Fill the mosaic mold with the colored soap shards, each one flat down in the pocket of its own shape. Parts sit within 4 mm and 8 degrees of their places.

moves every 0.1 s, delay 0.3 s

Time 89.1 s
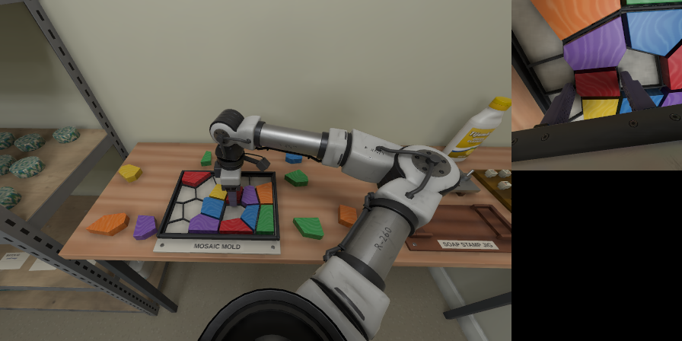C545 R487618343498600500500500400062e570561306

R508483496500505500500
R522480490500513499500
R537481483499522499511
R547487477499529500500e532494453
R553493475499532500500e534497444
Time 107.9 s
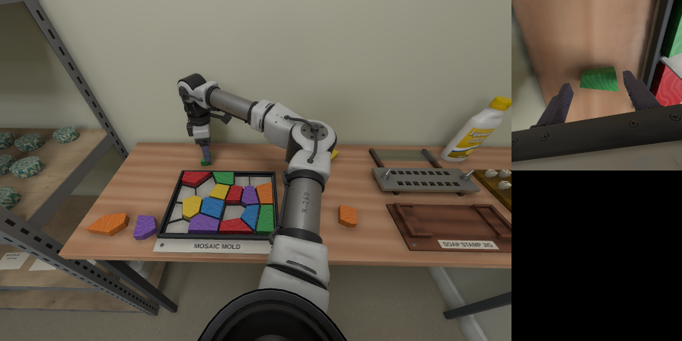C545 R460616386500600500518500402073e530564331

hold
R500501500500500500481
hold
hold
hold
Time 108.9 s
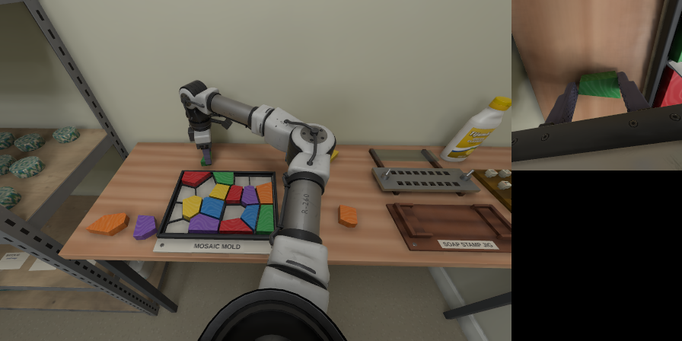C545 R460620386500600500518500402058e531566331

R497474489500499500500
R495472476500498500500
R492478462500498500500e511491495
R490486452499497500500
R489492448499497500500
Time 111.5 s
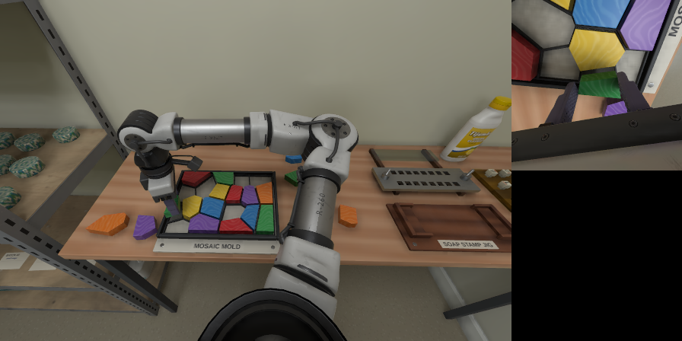C545 R447612330499600500530500405058e537559327

R500506500
R500505500
R500504500
hold
hold
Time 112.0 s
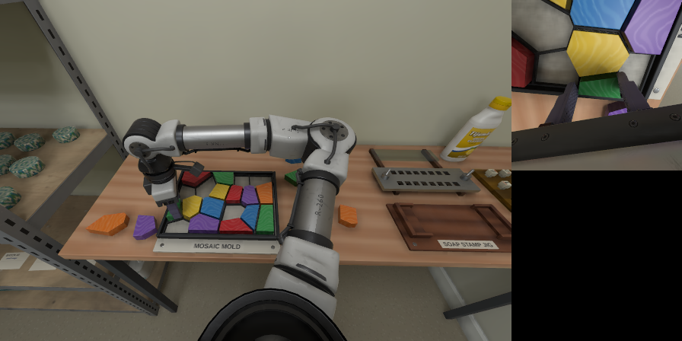C545 R447616330499600500530500405058e538561328

R500500500500500500510
R500500500500500500506
hold
hold
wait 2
R500499500
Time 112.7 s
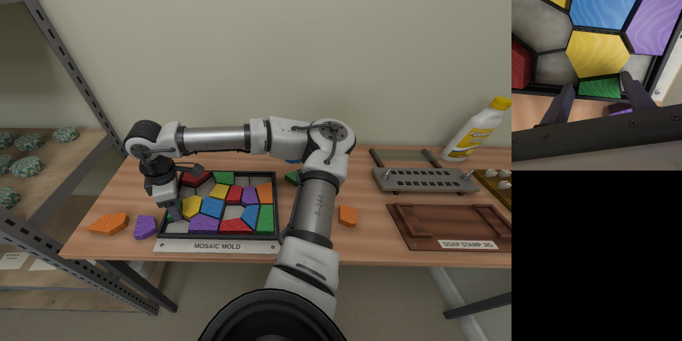C545 R447617330499600500530500405068e538561328

R500494500
R499488499500498500500
R495486497500488500500
R490487495500477500494e490500504
R486490493500468500500e485504506
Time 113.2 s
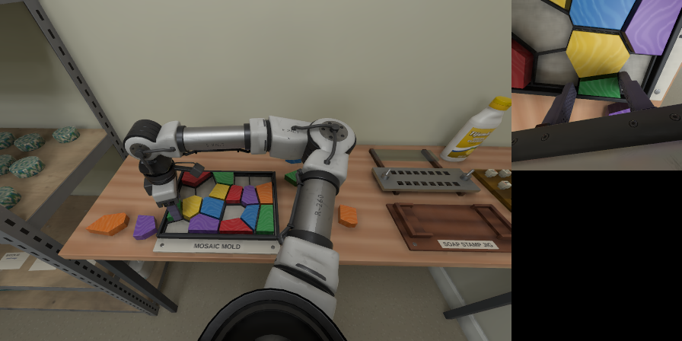C545 R447616330499600500530500405064e538561328

R485494491500464500500e483504506
R485497491500462500500e482504506
R484497491501462500500e482505506
R484498491501463500500e481506506
R485500491500463500500
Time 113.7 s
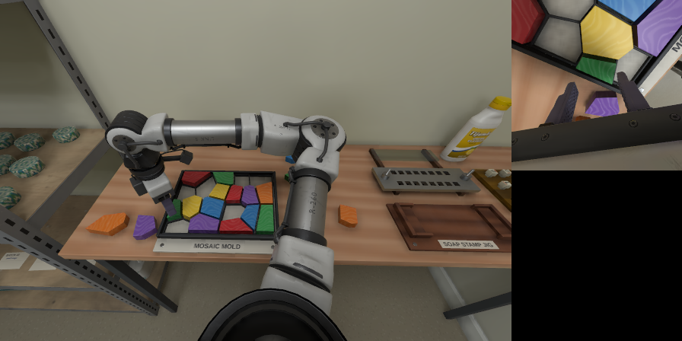C545 R442610327499600500566500425058e532561329

R485500491500462500500
R484501491500462500500
R485501492500465500500
R487503493500469500500
R491503495500477500500
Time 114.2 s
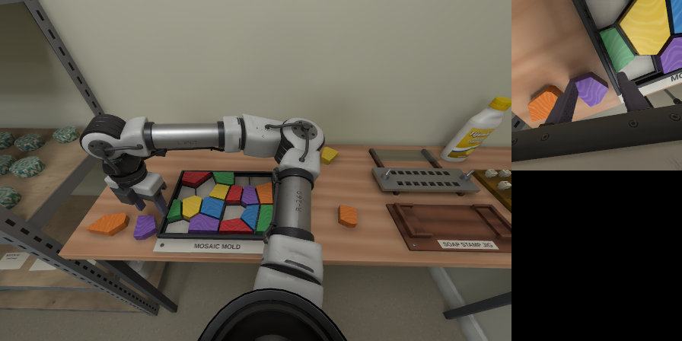C545 R435610323500600500597500475058e523564332

R494504496500486500500
R497502498500493500500
hold
hold
hold
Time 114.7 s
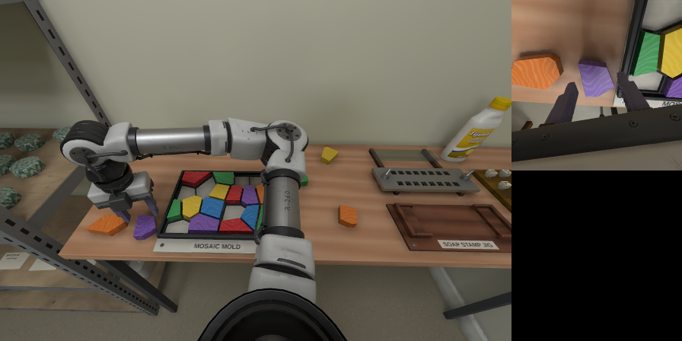C545 R428611320500600500596500528058e516566334

R500504501
R500508501
R500512501
R500514501
R500513501
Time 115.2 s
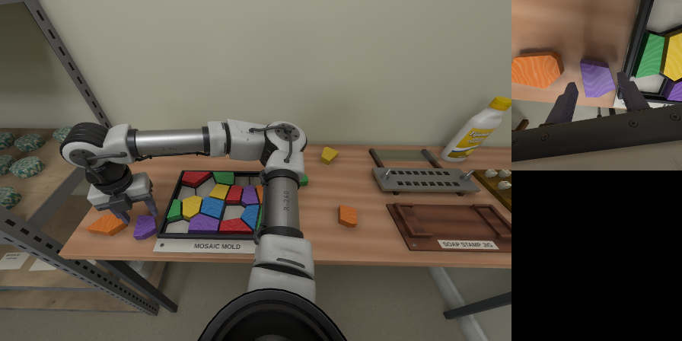C545 R428612320500600500595500531058e516567334

R500510500
R500506499
R500504500
hold
hold
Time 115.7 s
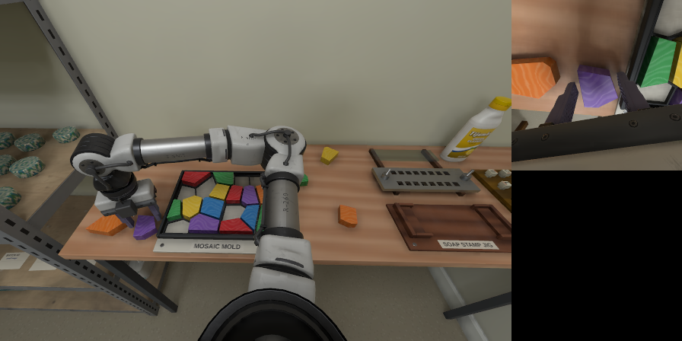C545 R428618320500600500595500531058e517570334

hold
R500500500500499500487
hold
hold
hold
hold
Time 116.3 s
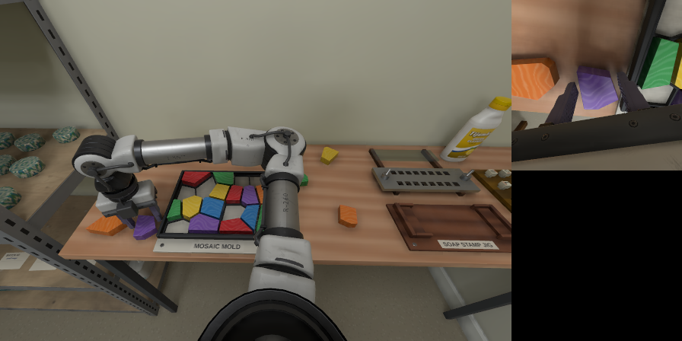C545 R428619320500600500595500531058e517570334

hold
R500497499
R500491499
R502483503500501500500
R506474508500502500500
R513473518500504500500
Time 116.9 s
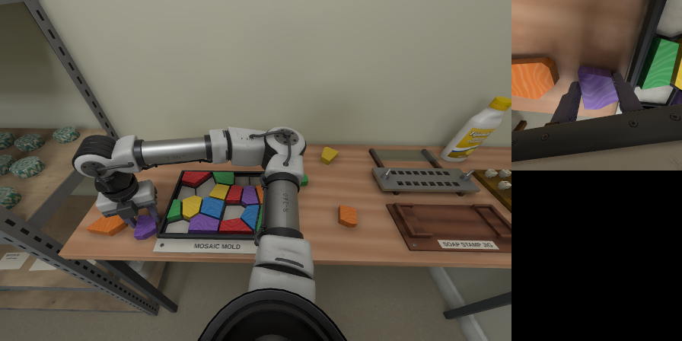C545 R428619320500600500595500531048e517570334

R522479529500507500500e523485494
R528489537500509500500e532482491
R531494540500509500500e532486490
R530498539500508500500e527497492
R528501536500508500500
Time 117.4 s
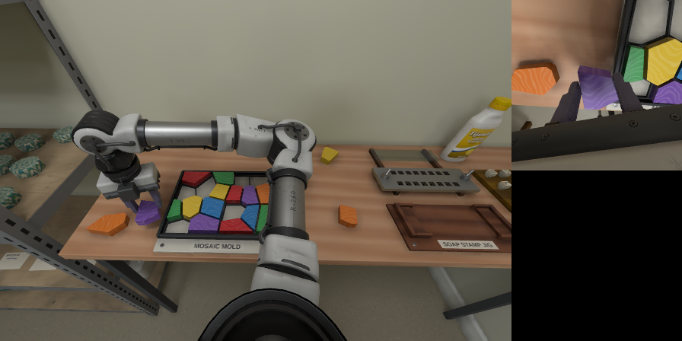C545 R433608327500600500597500526048e522564333

R522504528501506499500
R515506519501504499500
R507506510
R503505504500501500500
hold
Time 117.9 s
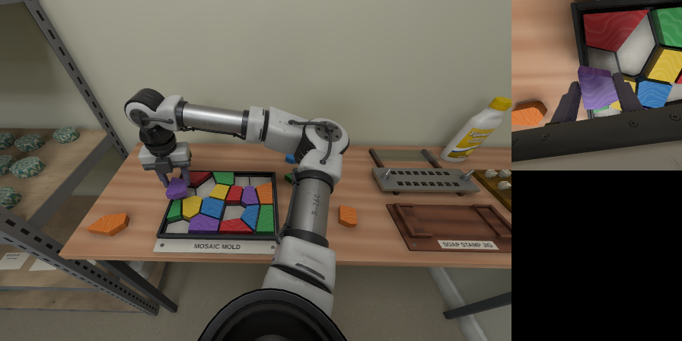C545 R447607343500600499599500513048e535562329

hold
hold
R499504500
R498507501
R499511501499500500500
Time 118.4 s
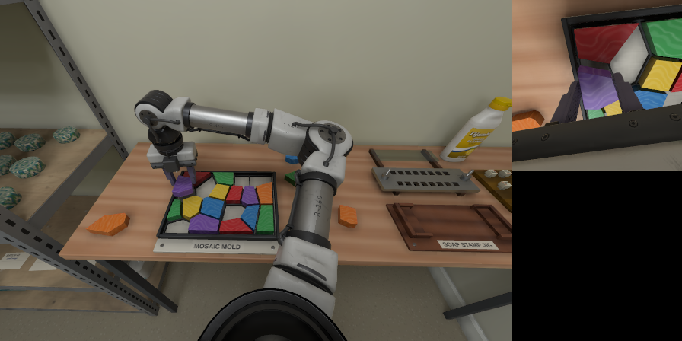C545 R450609347500600500599500510048e537563328

R499512501
R500512500
R500509500
R500507500
R500506500
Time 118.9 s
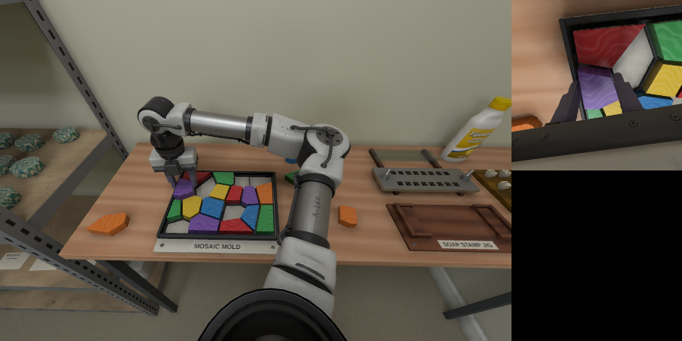C545 R449614348500600499599500510048e536565329

R500505500
R500504500
hold
hold
R500502500500500500505
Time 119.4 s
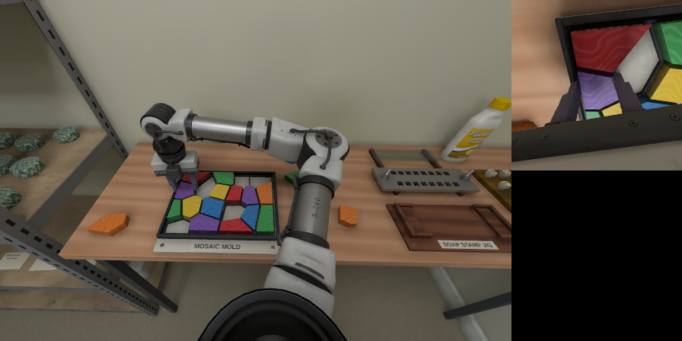C545 R449617348500600499599500510048e537567329

hold
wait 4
R500498500
R499492500
R493485496500504500500
R481481488500511500500
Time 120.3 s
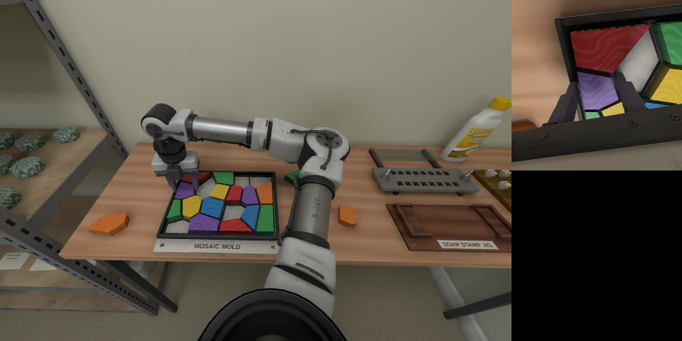C545 R449617348500600500599500510053e537567329

R468482480500518500521
R458487474500523500500
R454492471500526500500
R453495470500527500500
R453498470500527500500
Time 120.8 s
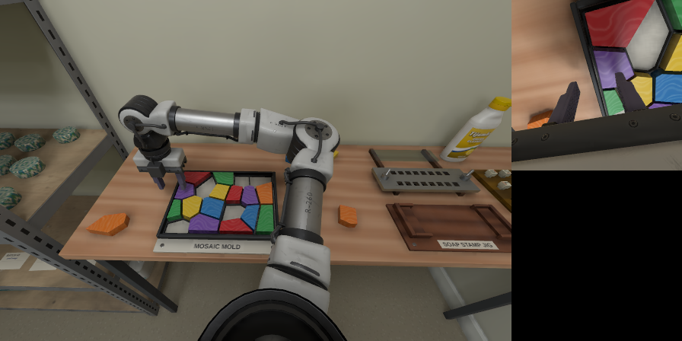C545 R440610342500600500600500492053e531562330

R453500470500527500500
R455502472500526500500
R458504474500525500500
R467506479500520501500
R479507486500513501500
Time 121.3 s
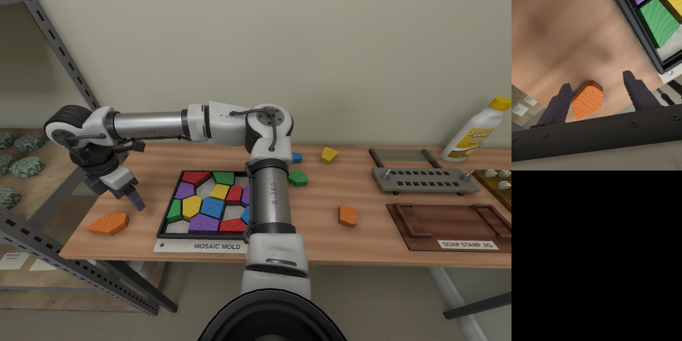C545 R416608327501600500585499448074e508556333

R489506494500506501500
R496505498500502500500
R499503500
R500502500
hold
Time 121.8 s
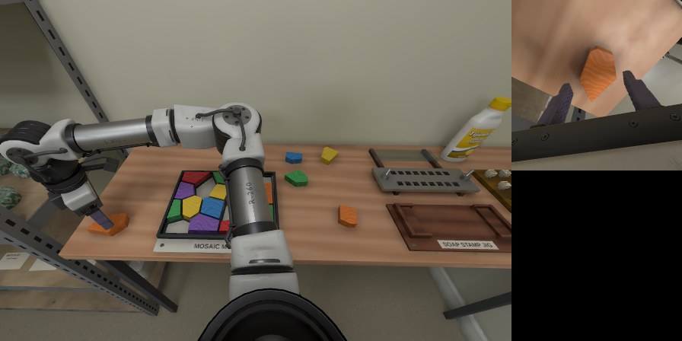C545 R403611319500600500570500428074e493555332

hold
hold
R501503500
R501506499
R500510499
R500512499
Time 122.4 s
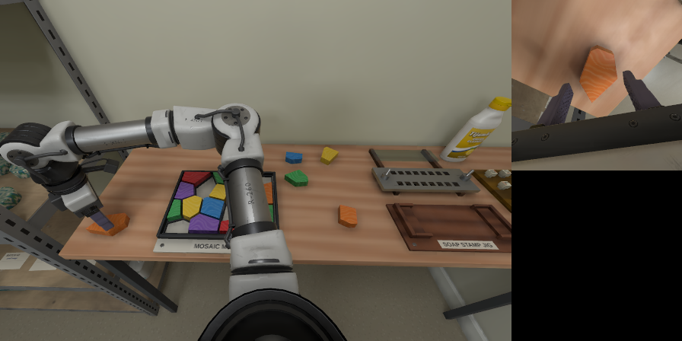C545 R403612319500600500570500428074e493556332

R500512500
R500509500
R500506500
R500503500500500500484
hold
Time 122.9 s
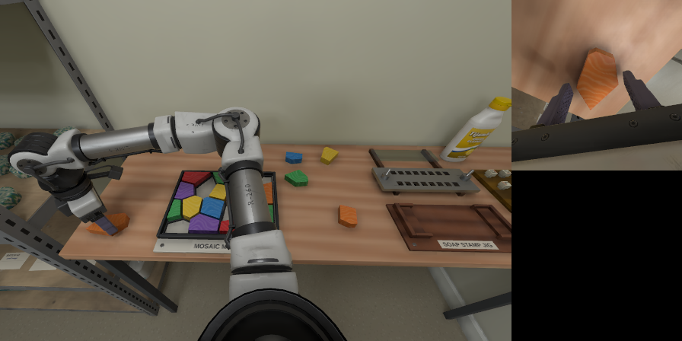C545 R404617319500600500570500428074e493558332

hold
hold
hold
hold
R500499500
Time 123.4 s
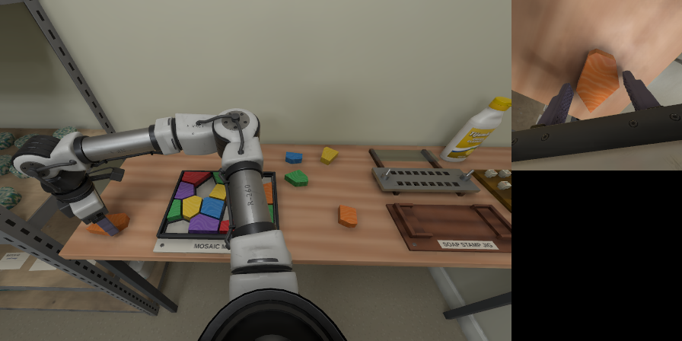C545 R404618319500600500570500428073e493558332

R500494500
R501486501500501500500
R508477504500508500500
R517472508500517500500
R528477514500527500500
R535485518500534500500
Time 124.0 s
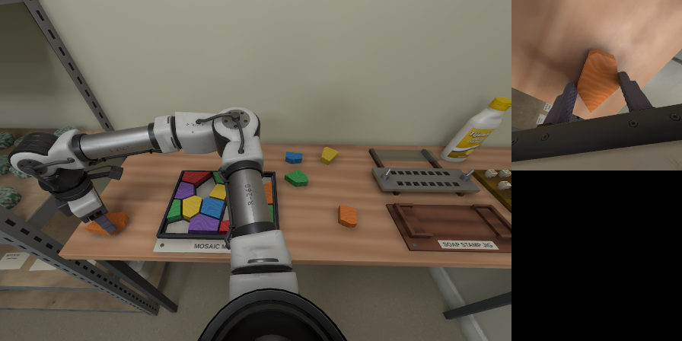C545 R404616319500600500569499428061e493557332

R539492520500538500500
R539493519500539500500
R539495520500540500500
R539497520499540500500
R539498520499539499500e537494491
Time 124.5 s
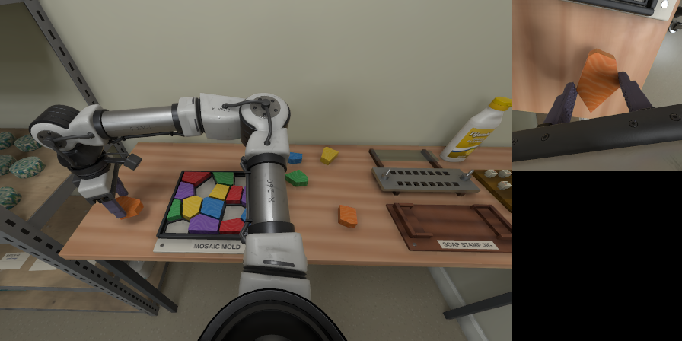C545 R418606326500600500529500404061e508550331

R539499520500539499500e535504493
R539499519500539499500e535511494
R539501520500539500500
R539502520500539500500
R539503520500539499500
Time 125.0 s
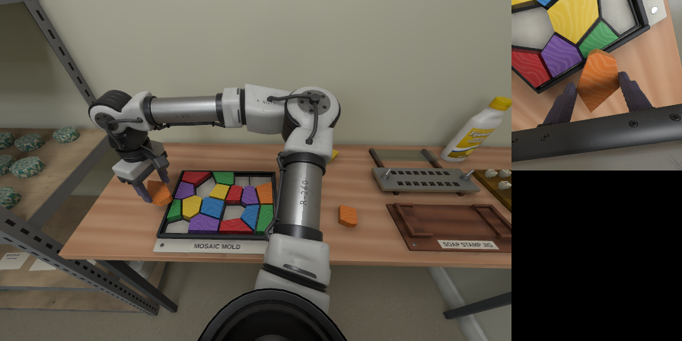C545 R438604336500600500460500408061e527546327

R536504518500537500500
R532505517500533500500
R523507512500523500500
R514507507500514499500
R506506503500506499500
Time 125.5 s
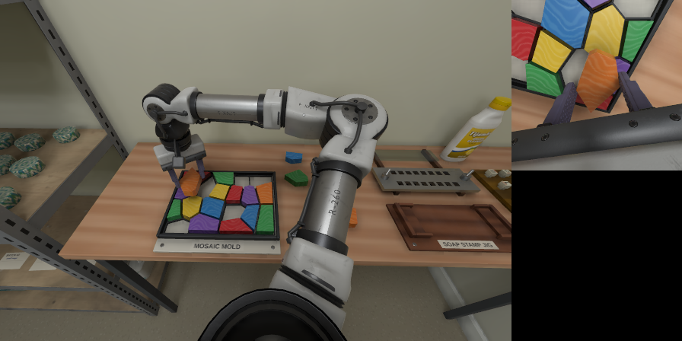C545 R457605346500600500411500454061e544546320

R502504501500502500500
hold
R500501500
hold
hold
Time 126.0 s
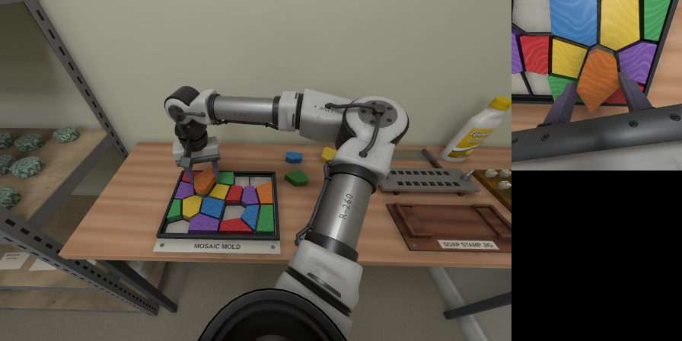C545 R464609349500600500403500477061e549546318

R499503499500501501500
R498506498499502503500
R499509498
R500510499
R500510499500500501500
R500508500
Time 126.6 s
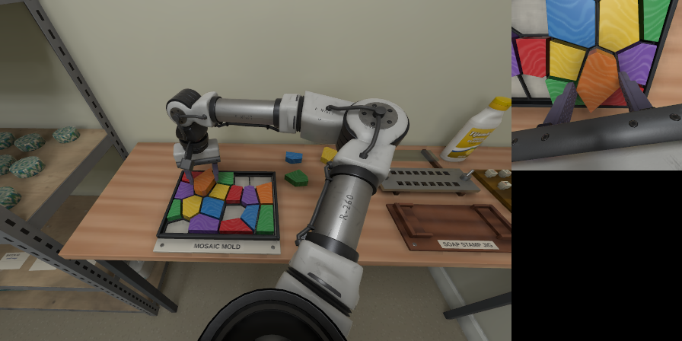C545 R464610349498600499402498478061e549547318

R500506500
R500505500
hold
hold
R500497499
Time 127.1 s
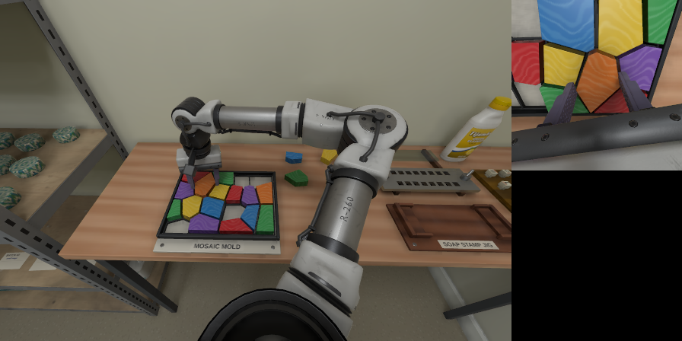C545 R464614349496600499402496478061e550550318

R500492499
R500488499
R500488500
R500492500
hold
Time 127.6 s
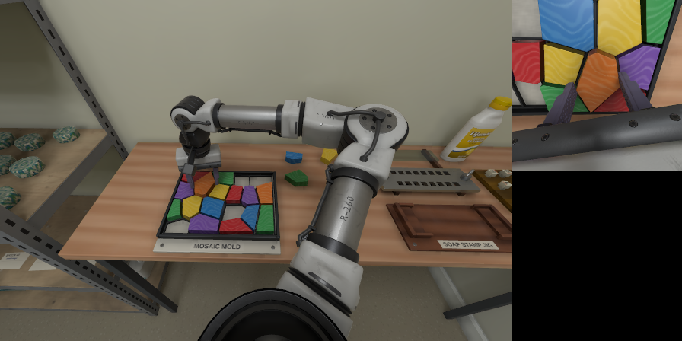C545 R464613349496600499402496478061e550549318

R500499500
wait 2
R500502500
R500505500500500501500
R500507500
R500508500
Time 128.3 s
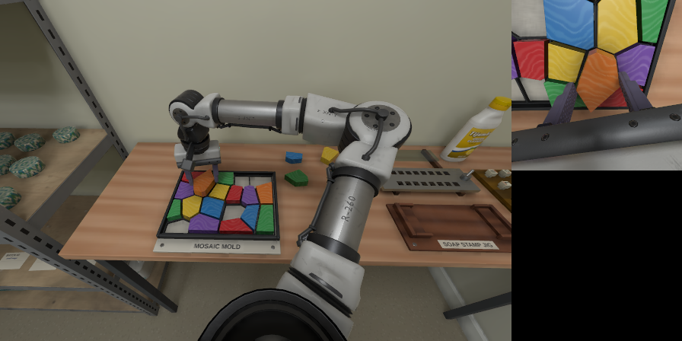C545 R464610349496600499402496478061e550548317

R500507499
R500506499
R501504500
R500504500
hold
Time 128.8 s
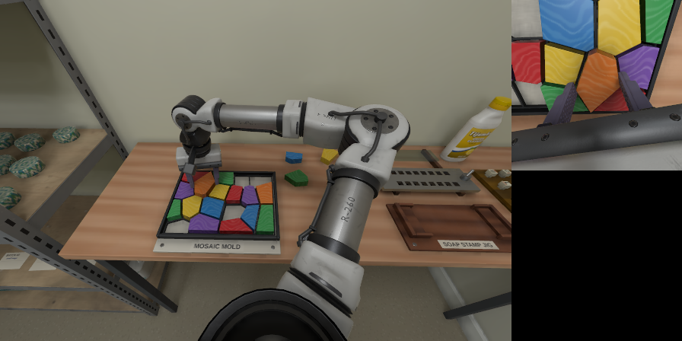C545 R464613349495600499402495478061e551549318

hold
hold
R501502500500501500510
R501502500500501500505
hold
hold
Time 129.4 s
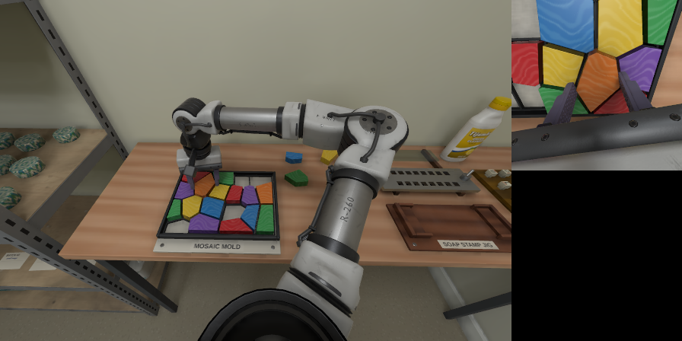C545 R464615349495600499403495478061e551550318

hold
hold
R501499500
R501493500
R508487504500501500500
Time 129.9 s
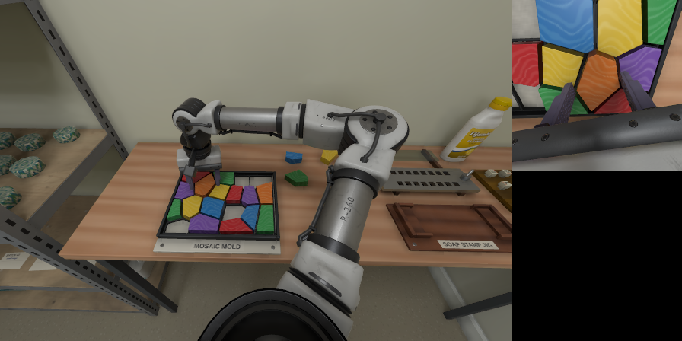C545 R464615349496600499402495479066e551550318

R520484510500503500500
R533486516500505500504
R542489520500506500500e524502483
R546492521499507499500
R546495522499507499500
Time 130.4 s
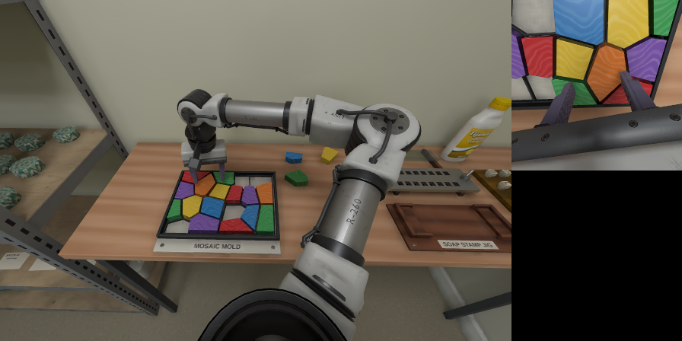C545 R469610351496600499402496481066e553548316

R546496522500507499500
R547498522501507499500
R547498522501507498500
R547499523500507498500
R547500523500507499500
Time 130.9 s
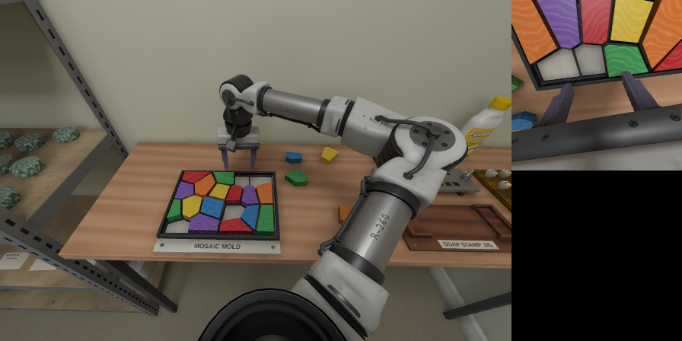C545 R492606362496600499400496493070e564549307

R547502522500507499500
R546502522501507499500
R546503522501507498500
R545504521501507498500
R542506520500506499500
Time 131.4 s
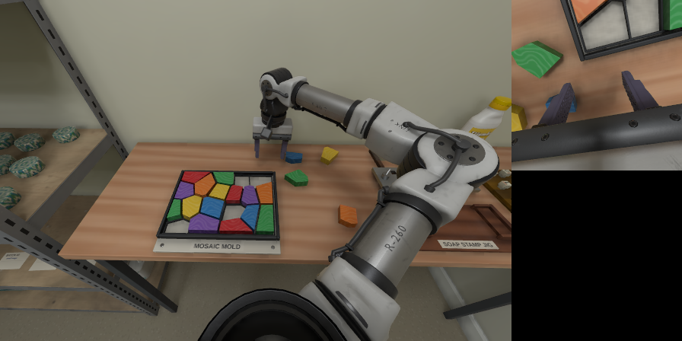C545 R516606373498600499400498506070e571550301

R532508516500505499500
R521509510
R510507505501502499500
R504505502
hold
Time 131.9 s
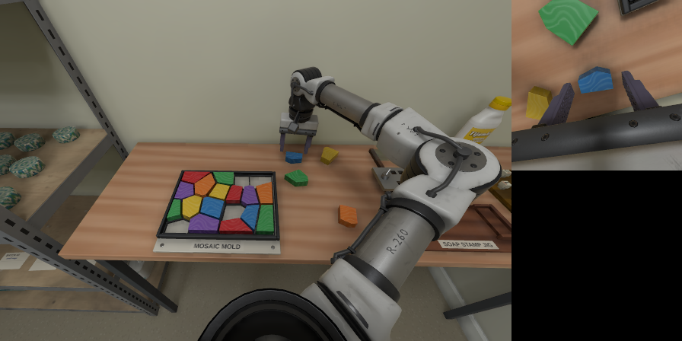C545 R536610382500600499401500516070e573553300

hold
hold
R499504500
R498508500
R497512500
R498513500
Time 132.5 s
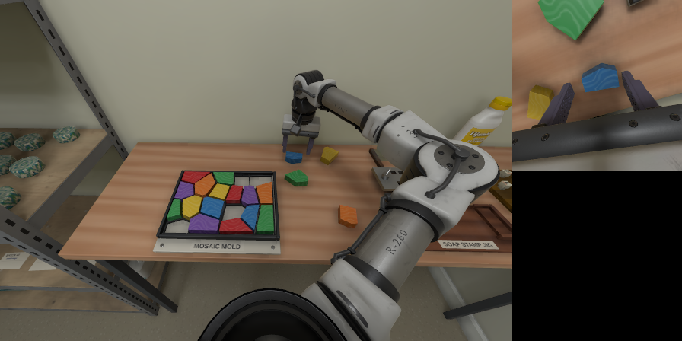C545 R538611383500600500402500518070e573554300

R499512500
R500510500
R500507500
R500504500500500501485
hold
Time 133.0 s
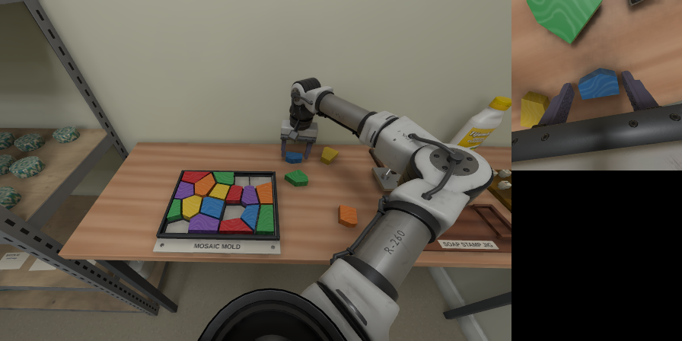C545 R537617383500600500402500518070e573556300

R500500500500500500500
hold
R500499500
R500493500
R499486499500498500500
